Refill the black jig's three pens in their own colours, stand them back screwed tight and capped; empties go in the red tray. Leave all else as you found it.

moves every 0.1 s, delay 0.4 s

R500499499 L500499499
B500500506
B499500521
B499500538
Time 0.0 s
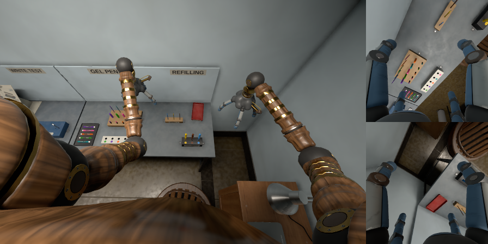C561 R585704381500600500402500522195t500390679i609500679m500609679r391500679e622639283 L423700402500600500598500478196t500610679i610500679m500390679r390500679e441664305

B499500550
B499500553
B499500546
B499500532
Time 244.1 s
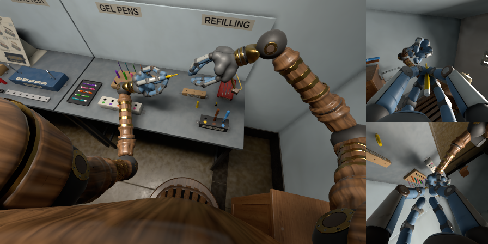C561 R514619370428568516436427524021t500480679i521500679m500520679r480500679e638609295 L476620372584450479480436574007t500513679i513499679m499486678r487500679e432671285

R522532509473539489500e491494514 Lt499495497i492501496m500507497r511500494
R522532510476541488500e488498514
R522533509478542487500e488496515
R522533509481543487500e488494515
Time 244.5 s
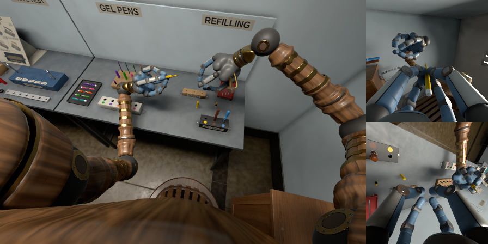C561 R525634375448584512459463583021t500479679i521500679m500520679r480500679e638602300 L476620372584450479480435574007t500513679i513499678m499486678r487500679e432671285

R522533510484544487500e486497515
R522532510487545486500e484500515
R521534509489544485500e483502515
R519537507492540486500e482506513
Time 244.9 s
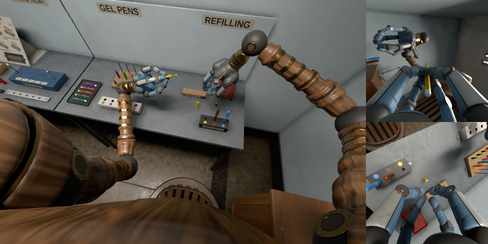C561 R536650379470595507517498599021t500479679i521500679m500520679r480500679e633601306 L476620372584450479480436574007t500513679i513500679m499486678r487500679e432671285

R515537506496532489500e484511508
R508529503499518494500e489511503
R503518499500506497500
R500508498
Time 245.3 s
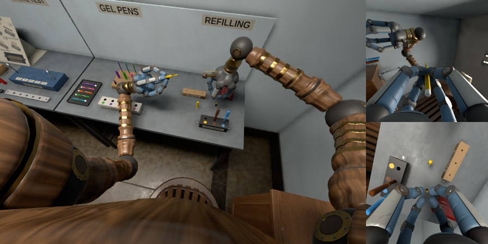C561 R546666384494600501574504567021t500479679i521500679m500521679r480500679e626602311 L476620372584450479480436574007t500513679i513500679m499486678r487500679e432671285

hold
hold
R501504499
R501509499
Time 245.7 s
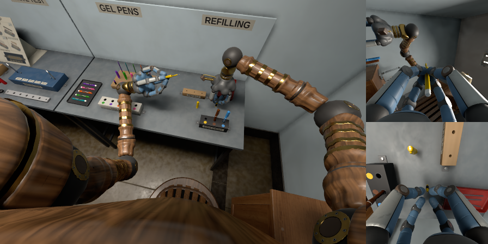C561 R549676384500600499585500553021t500479679i521500679m500521679r480500679e623606312 L476620372584450479480435574007t500513679i513500679m499486678r487500679e432671285

R500516499
R500520499
R500517499 Lt499495498m501507497
R500511500t500503500i497500500m500497500r503500500e498503500 Lt499495498r510501495
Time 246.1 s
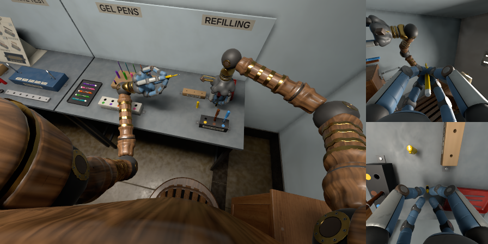C561 R549677385500600500584500554021t500479679i521500679m500521679r480500679e623607311 L476620372584450479480436574007t500513679i513500679m499486678r487500679e432671285

R500506499t500505500i495500500m500495500r505500500 Lt499494497
R500501499t500505500i495500500m500495500r506500500
Rt500505500i494500500m500494500r506500500
Rt500505500i494500500m500494500r506500500
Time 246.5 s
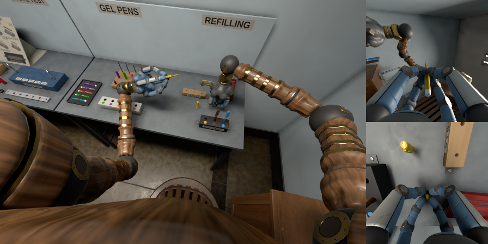C561 R549685385500600500584500554020t500480679i520500679m500520679r480500679e622610311 L476620372584450479480436574007t500513679i514500679m500486679r487500679e432671285

Rt500505500i494500500m500494500r506500500
Rt500501499i497500498m500497498r503500498
Rt500504497i493500495m500493495r508500495
R500499499t500505496i492500494m500492494r508500494
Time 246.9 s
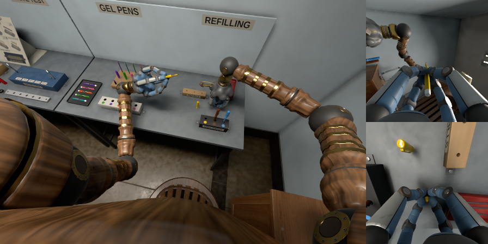C561 R549686385500600500584500554008t500487679i514500680m500514680r486500680e622610311 L476620372584450479480435574007t500513679i514500679m500486679r487500679e432671285

R500491499i492500496m500493496
R499481498500499501500r507500496
R494466496502492505500t500504498e509488500
R489454493504482509500e515485496
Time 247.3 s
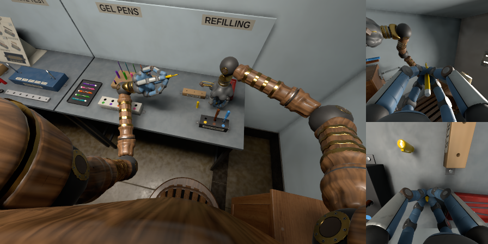C561 R549686385500600500584500554006t500487679i513500679m500513679r488500679e622610311 L476620372584450479480436574007t500513679i514500679m500486679r487500679e432671285

R482449488506471514500e518489490
R476448486510463518500e519495485
R473448485514460519500e518500482
R473448484517460518500e515505482
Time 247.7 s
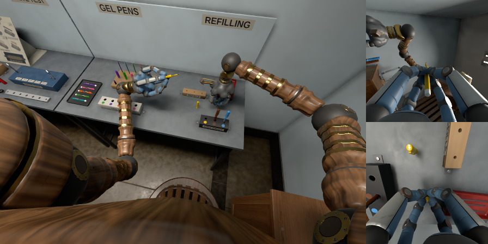C561 R547674384495600502579503561006t500487679i513500679m500513679r488500679e627605309 L476620372584450479480436574007t500513679i514500679m500486679r487500679e432671284

R473449484520462518500e512509482
R472449485523463518500
R472449485526464517500
R472449484529466516500
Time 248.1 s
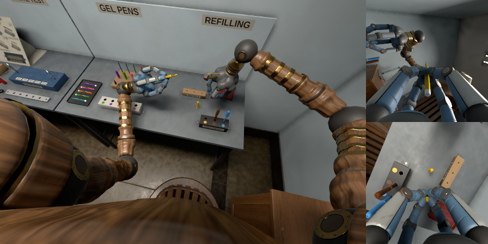C561 R535652378468594509534503594006t500487679i513500679m500513679r488500679e635604302 L476620372584450479480435574007t500513679i514500679m500486679r487500679e432671285

R471449484532469516500e497522486
R471450485534472516500e494523488
R468457487533476514500
R466466490530480512500 Lt499495497m500508495
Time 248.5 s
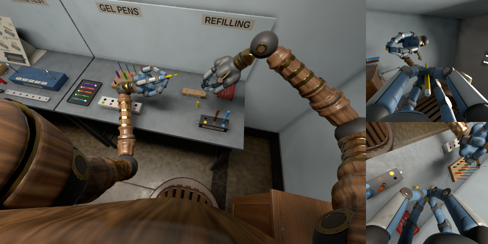C561 R522629372439578515482469593006t500487679i513500679m500513679r488500679e637611295 L476620372584450479480435574007t500513679i514500679m500486679r487500679e432671285

R471483496520488508500
R479498500508496504500
R489502500502499502500
R497500499
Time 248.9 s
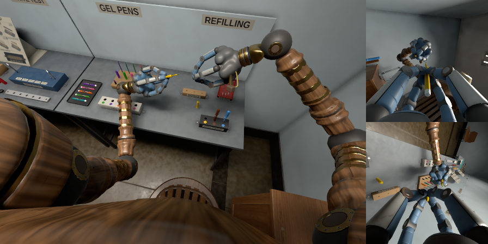C561 R508608367419555519462425555006t500487679i513500679m500513679r488500679e633620293 L476620372584450479480435574007t500513679i514500679m500486679r487500679e432671285

hold
Lt499494497i492500496m500507496r510501494
R499500499502499500500
R497502501510493499500
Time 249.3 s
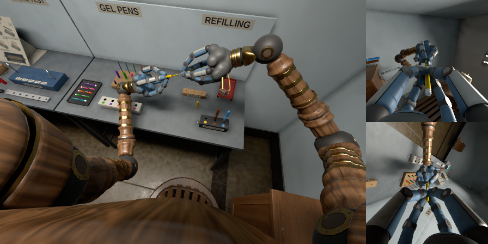C561 R501606366415548519463417542006t500487679i513500679m500513679r488500679e630623293 L476620372584450479480436574007t500513679i514500679m500487678r487500679e432671285

R496504502519486498500e496502502
R494504502527482496500e496501504
R492504501533482494500m499494497r507499497e495500505
R490503500535482493500e495499506
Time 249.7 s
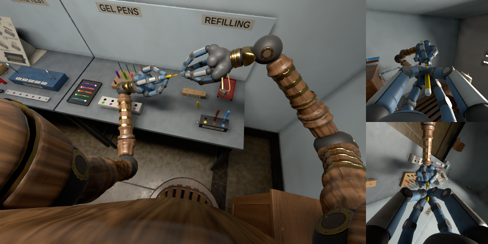C561 R501606367414548519462416538006t500487679i513500679m500513679r488500679e629624293 L476620372584450479480435574007t500513679i514500679m500487678r487500679e432671285

R491503500535482492500e496497507
R493503500534482492500e497497506
R495502500534482492500e497498504
R496501498535482492500e499498503
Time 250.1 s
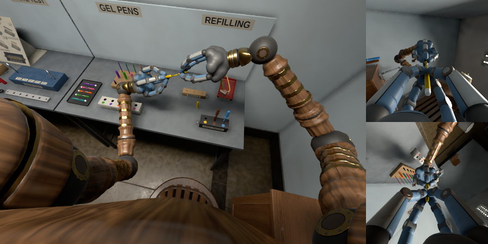C561 R497609368413546516451415481006t500487679i513500679m500513679r488500679e627624295 L476620372584450479480436574007t500513679i514500679m500487678r487500679e432671285

R498501497535481492500e501498501
R499501498534481493500
R499500500534482493500e501498501 Lt499493496i490500495m499508496r511501494
R499500501535482492500 Lt499494497i491500496m500507497r510501495
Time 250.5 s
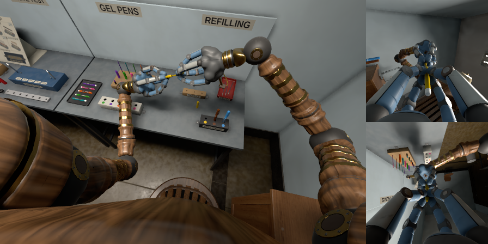C561 R495610368414548517454440435006t500487679i513500679m500513679r488500679e627623297 L476620372584450479480436574007t500513679i514500679m500487678r487500679e432671285

R498500501535481492500 Lt499493496i490500495m500508496r511501494
R496501499534481493500e500497502 Lt499492496i489500494m500509495r512501494
R494501498534482493500e501497501 Lt499492496i488500494m500510495r513501493
R494502498531484493500 Lt499492496
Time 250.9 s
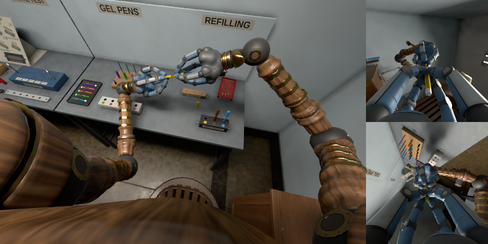C561 R495610368415549518473489404006t500487679i513500679m500513679r488500679e628622297 L476620372584450479480436574007t500513679i514500679m500487678r487500679e432671285

R495501499525487495500 Lt499494497i492500496m500506497r509501495
R497500499514493497500 Lt499494497
R499500499504498499500 Lt499494497m500507496r510501495
Lt499494497
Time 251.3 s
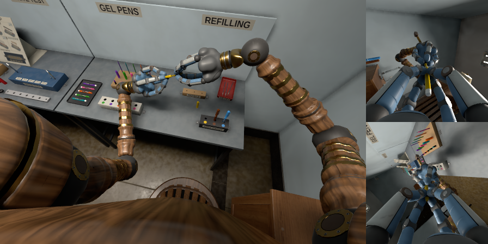C561 R493611368415549520502541409006t500487679i513500679m500513679r488500680e628621298 L476620372584450479480435574007t500513679i513500679m500487678r487500679e432671285

hold
R500499499498501501500 L500499499502499500500
R500499500492504503500 L500499499510494498500
R499500500484507505500 L500499499520489495500
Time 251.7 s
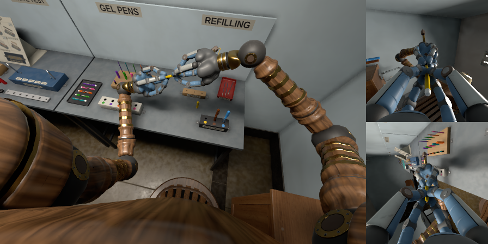C561 R492611369415548520513556418006t500487679i513500679m500513679r488500680e628621298 L476620372584450479480436574007t500513679i513500679m499486679r487500679e432671285

R498500499478511506500i492500495m501494497r508500495e497503501 L500499499524487494500
R498500499475514506500 L500499499524487494500t499493496i490500494m500508495r512501493
R499500499474515506500 L500499498524487495500t499492496i489500494m500510495r513501493
R499499498473515506500 L500499498524486495500t499492495i488500493m500510494
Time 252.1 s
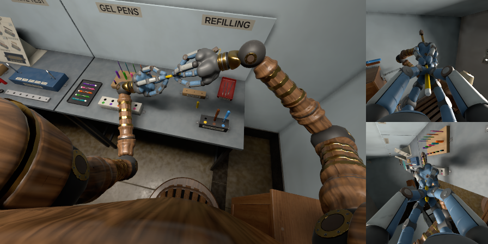C561 R492611369414547520507549413006t500487679i513500679m500513679r488500680e626622298 L476620372584450479474428565007t500513679i513500679m499487679r487500680e432671285

R499499498473515506500e497503500 L500499499525486494500t499492495
R500500499474515506500 L500499499525487494500t499492495
R500500499474515506500 L500499499524487494500t499492496m500510495
R499500499474515506500e497504499 L500500499524486494500
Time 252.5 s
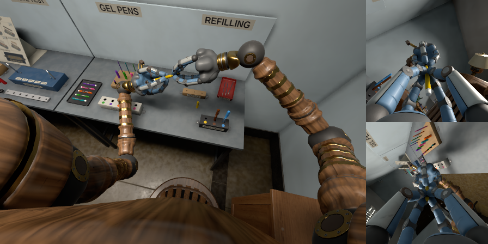C561 R491612369414547519484512402006t500487679i513500679m500513679r488500679e625624297 L476620372584451477457414527007t500513679i513500679m499487678r487500679e432671286

R499500499477513506500 L500499499524486495500
R500500498481510505500 L500499499522488495500
R500499498489506502500 L500499499514493497500
R500499499
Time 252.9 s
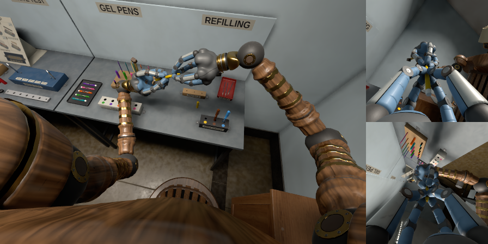C561 R491612369414547520463470412006t500487679i513500679m500513679r488500679e624626297 L476620372584452477448416484007t500513679i513500679m499487678r487500679e432670286

R500499499500500500500 Lt499493496i491500495m501508495r511501494
Lt499494497i493500496m501507497r509501495
R500499499498501501500 L500499498502499499500t499494497
R500499499488507503500e500501500 L500499498513493497500t499494497r510501495
